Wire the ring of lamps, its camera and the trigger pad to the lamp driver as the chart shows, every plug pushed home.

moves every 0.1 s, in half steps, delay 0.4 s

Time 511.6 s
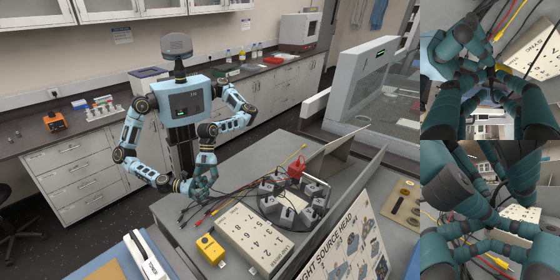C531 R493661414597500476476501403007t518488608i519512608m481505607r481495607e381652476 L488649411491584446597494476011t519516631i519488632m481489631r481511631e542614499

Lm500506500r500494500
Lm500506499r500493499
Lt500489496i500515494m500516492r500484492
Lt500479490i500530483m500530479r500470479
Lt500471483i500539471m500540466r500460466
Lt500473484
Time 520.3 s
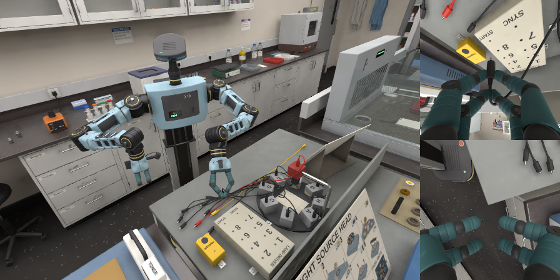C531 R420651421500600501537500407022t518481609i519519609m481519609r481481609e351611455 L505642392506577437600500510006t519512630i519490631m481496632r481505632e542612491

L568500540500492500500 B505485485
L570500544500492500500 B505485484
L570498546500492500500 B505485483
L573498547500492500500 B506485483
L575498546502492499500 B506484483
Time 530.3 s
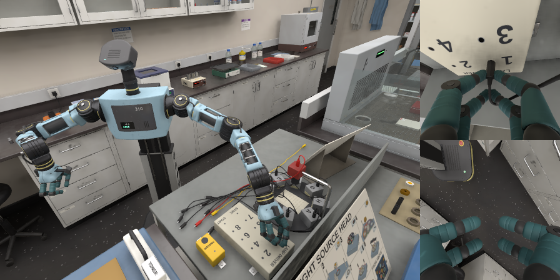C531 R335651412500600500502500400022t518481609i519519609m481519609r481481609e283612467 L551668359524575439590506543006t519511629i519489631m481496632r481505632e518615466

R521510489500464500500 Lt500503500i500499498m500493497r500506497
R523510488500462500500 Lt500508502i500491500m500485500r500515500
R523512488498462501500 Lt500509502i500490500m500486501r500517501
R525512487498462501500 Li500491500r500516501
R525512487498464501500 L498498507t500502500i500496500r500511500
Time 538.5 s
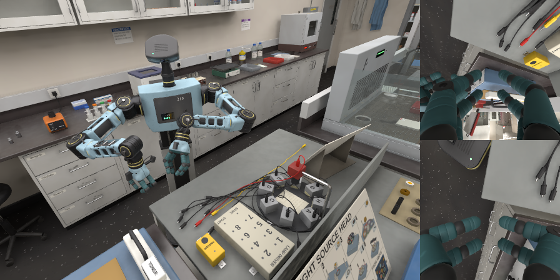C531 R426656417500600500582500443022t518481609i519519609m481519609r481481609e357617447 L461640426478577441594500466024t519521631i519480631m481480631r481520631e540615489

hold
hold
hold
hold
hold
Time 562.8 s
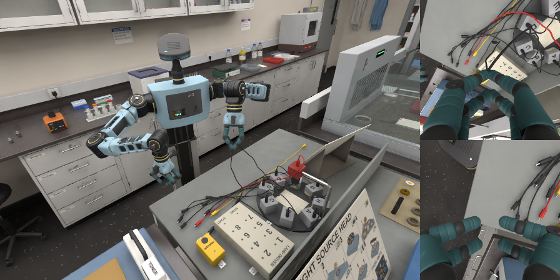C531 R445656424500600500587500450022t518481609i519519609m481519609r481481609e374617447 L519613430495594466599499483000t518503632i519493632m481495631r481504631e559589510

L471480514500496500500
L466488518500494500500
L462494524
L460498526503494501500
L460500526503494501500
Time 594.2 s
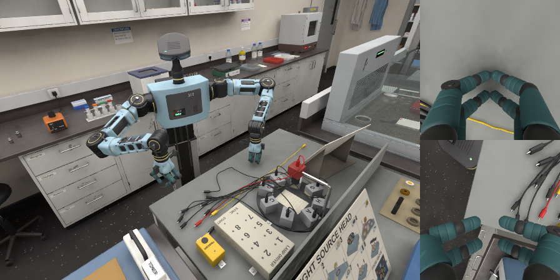C531 R445656424500600500587500450022t518481609i519519609m481519609r481481609e374617447 L555685493504600499542500591000t519507628i519495627m481494627r481506627e578601560

Lt500504502i500495503m500496502r500504502
Lt500505502i500494503m500495502r500505502
Li500495502
R504500505500508500500 L499494503i500496501m500497501r500503501
R512502511500520500500 L499486503t500505501i500493502m500493502r500507502
R518504515500530500500 L499472503t500509501i500488502m500488502r500512502
R522504516500534500500 L499456503t500509501i500488502m500489502r500511502
R522504516500534500500 L498440501i500492501e502482512
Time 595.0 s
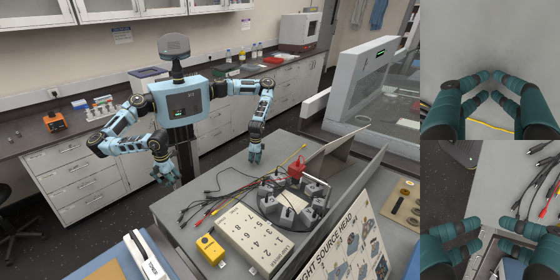C531 R445656424500600500587500450022t518481609i519519609m481519609r481481609e374617447 L555685493504600499542500591004t519512630i519491629m481490629r481510629e578601560

R522504516500534500500 L498424501t500502500i500497500m500497500e501480515
R522506516499534498500 L490428491497508499500r500501500e497482505
R523506518499536498500e517504494 L476442474490520495500e500484487
R523506518500536500500e516492490 L465456459485532492500t500499500m500501500r500499500
R523504518500534500500 L459462453482538491500i500501500
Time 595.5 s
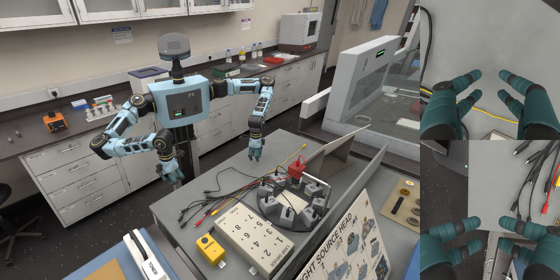C531 R451657427499600500571501429022t518481609i519519609m481519609r481481609e379619446 L555674493504600498542500591027t519522631i519479631m481478631r481522631e578598563

R523504518500534500500 L459462453482538491500
R523504518499534498500 L459462453482538491500t500499500m500501500r500499500
R523506519500536500500 L459462455480540492500
R523504519500536500500 L459462455481540494500
R525504519500534500500e523502494 L459462455481538494500
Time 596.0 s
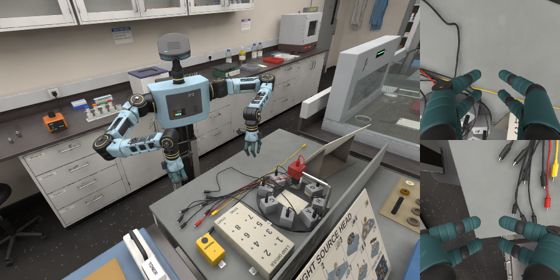C531 R456659430500600500551500414022t518481609i519519609m481519609r481481609e382619445 L550664486507599488559505581025t519521631i519479631m481479631r481521631e578595560

R525504517499534498500e518490492 L457464455480538492500
R525504517499534498500e520490491 L457464455480538492500
R525506519500534500500 L457462455480538492500
R525504519500534500500 L458462457482538491500
R527504518500536500500 L458462457480540492500
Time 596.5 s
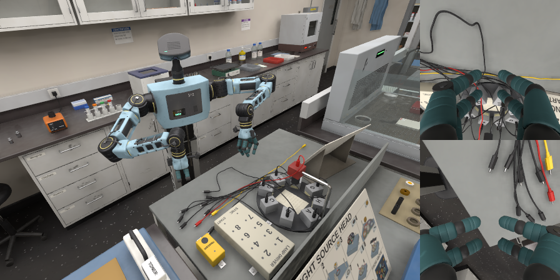C531 R462660435500600500522500403022t518481609i519519609m481519609r481481609e388620444 L540655473507595470583511555024t519520631i519480631m481480631r481520631e578592552

R527504518499536498500 L458464457480540492500
R527506518499534498500e527504497 L458464457481538494500
R525504519499534498500e523492494 L461464458481538494500
R527504518500534500500e525490494 L461464458480538492500
R527504518500534500500 L461464458480538492500
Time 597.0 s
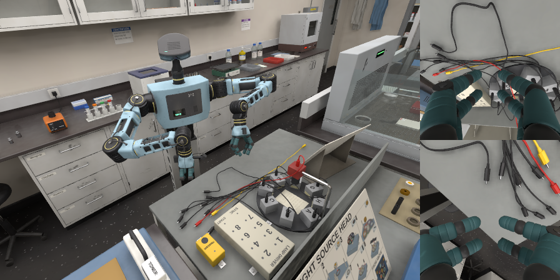C531 R468661438499600500497500400022t518481609i519519609m481519609r481481609e392621443 L531647463503590457595511529024t519520631i519480631m481480631r481520631e577590547

R527504518500534500500 L459462459480538492500
R527504518500536500500 L459462459480540492500e492488477
R529506518499536498500 L459464461480540492500e490486476
R522504514499528498500 L469472470485530494500
R511502509 L482484485
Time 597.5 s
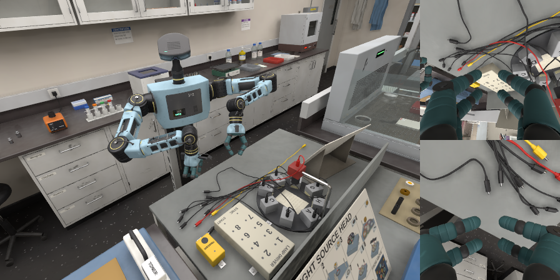C531 R474663442499600500470500405022t518481609i519519609m481519609r481481609e398620442 L522639453494583445600506498024t519520631i519480631m481480631r481520631e576588541

L492494496496506499500
hold
hold
hold
hold
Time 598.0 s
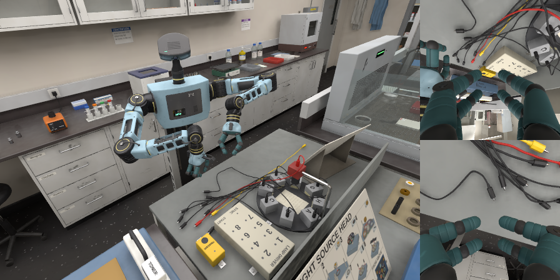C531 R479664445500600500451500413022t518481609i519519609m481519609r481481609e404622443 L516633445484578439597500475024t519520631i519480631m481480631r481520631e574585537

L498498501
R496498501
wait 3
R463490483500488500500 L462500488
R425480466498478501500 L425500473
R398474454500470500500 L399500463
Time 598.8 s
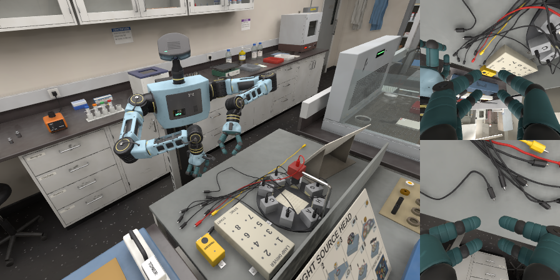C531 R479664445500600500451500413022t518481609i519519609m481519609r481481609e404622443 L516633445484577438597500475024t519520631i519480631m481480631r481520631e574586537

R390474451500468500500 L391498459
R393474452500468500500 L392498461500500500500e435486408
R403474457501470502500 L402498466
R433482472501480502500 L433498478
R468490487501490502500
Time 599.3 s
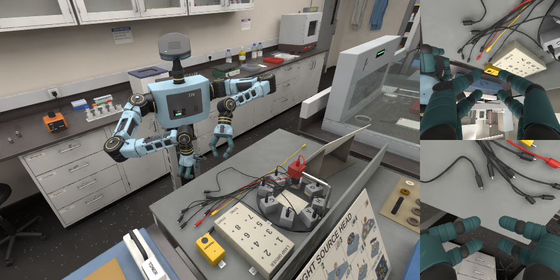C531 R464660437501600500466500406022t518481609i519519609m481519609r481481609e389619443 L501633439484578439597500475024t519520631i519480631m481480631r481520631e567584522

hold
hold
L503498503
hold
hold
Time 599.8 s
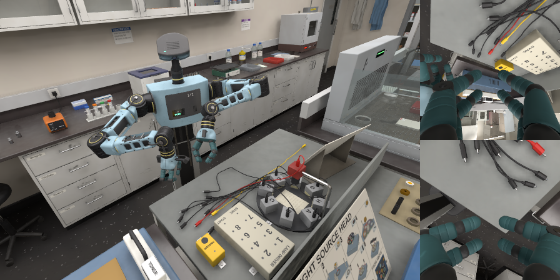C531 R451656430501600500480500402022t518481609i519519609m481519609r481481609e377615446 L487633433484578439597500475024t519520631i519480631m481480631r481520631e558582511

B500504503
B499517512
B498531523
R514496510 B498539529
B498536527
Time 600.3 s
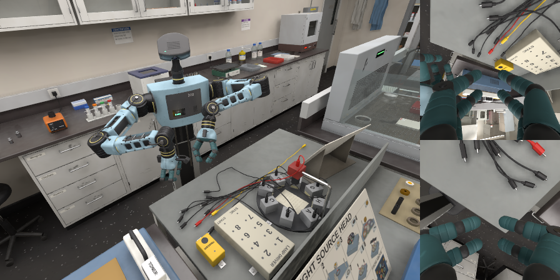C531 R451656431500600500480500402022t518481609i519519609m481519609r481481609e377615446 L487633433484577439597500475024t519520631i519480631m481480631r481520631e558582511

B499525518
hold
hold
hold
hold
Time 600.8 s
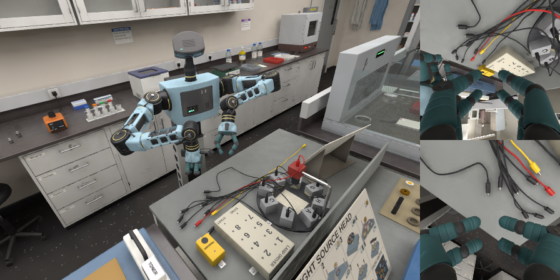C531 R478656441499600499488499401022t518481609i519519609m481519609r481481609e399615448 L515633447489577437599501483024t519520631i519480631m481480631r481520631e575582528

hold
hold
hold
hold
hold
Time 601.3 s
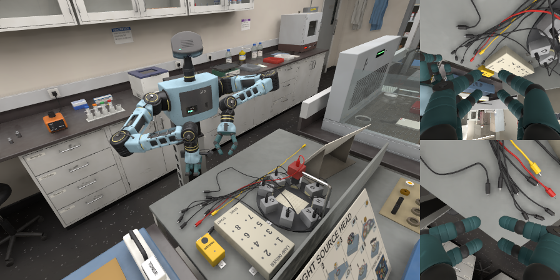C531 R475657439501600500488500401022t518481609i519519609m481519609r481481609e402615448 L512633445490578438599499483024t519520631i519480631m481480631r481520631e577582529

hold
hold
hold
R504540505 L507498508
R504580505 L510498509
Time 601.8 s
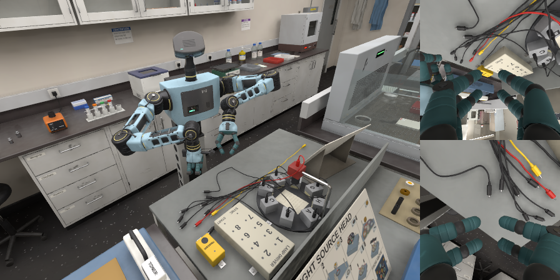C531 R476656440500600500488500401022t518481609i519519609m481519609r481481609e402615448 L513633446490577438599500483024t519520631i519480631m481480631r481520631e577582530

R504608507
R504606507 L504500505
R504574505
hold
R501508504
